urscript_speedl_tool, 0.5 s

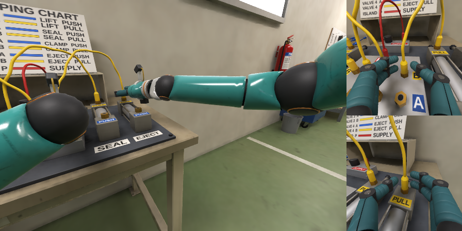R -197 100 550, -77 16 62, 62 -4 78, 24, tips 0 -21 146, 12 20 147, -12 20 146. L -308 121 357, -63 22 75, 78 11 62, 25, tips 0 21 145, 12 -20 147, -12 -20 147. Base. Head -25 20. Camera 196, 0 34 94, 100 0 0

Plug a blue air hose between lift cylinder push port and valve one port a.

speedl(in_tool([0.006, 0.002, -0.040, 0.00, 0.00, 0.00]), a=5) # right
rq_move(206) # right
set_thumb([0.000, 0.000, 0.000]) # right
set_index([0.000, 0.000, 0.000]) # right
set_middle([0.000, 0.000, 0.000]) # right
speedl(in_tool([0.004, -0.002, -0.039, 0.00, 0.00, 0.00]), a=5) # left
rq_move(206) # left
set_thumb([0.000, 0.000, 0.000]) # left
set_index([0.000, 0.000, 0.000]) # left
set_middle([0.000, 0.000, 0.000]) # left
set_base([0.000, 0.000, 0.000])
set_head([0.00, 0.00])
